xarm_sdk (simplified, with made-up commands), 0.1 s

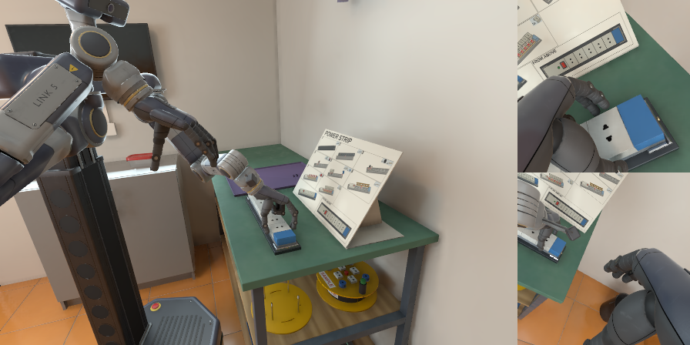R 322 -261 312, 0 0 -100, 98 17 0, 96, tips 15 -12 123, 21 106 124, 4 106 125, -13 107 122, -28 104 102. L 525 -94 44, 7 -21 -98, -97 -26 -1, 66, tips 15 -5 124, 24 -87 126, 6 -87 126, -10 -41 60, -22 -40 55. Base. Camera 484 -765 454, -2 95 -33, 100 0 -6
right.set_servo_cartesian([321.7, -261.3, 312.4, 180.0, -0.1, 100.0])
right.set_gripper_position(850)
right.move_thumb(15.0, -12.1, 123.1)
right.move_index(21.1, 105.7, 124.2)
right.move_middle(4.0, 106.3, 125.3)
right.move_ring(-12.5, 106.7, 121.6)
right.move_little(-28.1, 104.4, 102.2)
left.set_servo_cartesian([525.4, -93.9, 43.7, -179.4, -12.6, -75.1])
left.set_gripper_position(588)
left.move_thumb(15.2, -5.4, 124.3)
left.move_index(24.0, -86.8, 125.6)
left.move_middle(6.3, -86.7, 125.8)
left.move_ring(-9.7, -41.3, 60.4)
left.move_little(-21.6, -40.2, 54.5)
base.move(0.0, 0.0, 0.0)

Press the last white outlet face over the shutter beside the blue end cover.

right.set_servo_cartesian([321.4, -261.3, 312.5, 180.0, -0.1, 99.9])
right.move_thumb(14.9, -12.0, 123.1)
left.set_servo_cartesian([524.7, -93.7, 45.0, -179.4, -12.6, -75.1])
left.set_gripper_position(582)
left.move_thumb(15.3, -6.6, 124.3)
left.move_index(24.0, -86.7, 125.6)
left.move_middle(6.2, -87.8, 125.8)
left.move_ring(-9.8, -40.4, 63.7)
left.move_little(-21.6, -40.2, 57.5)
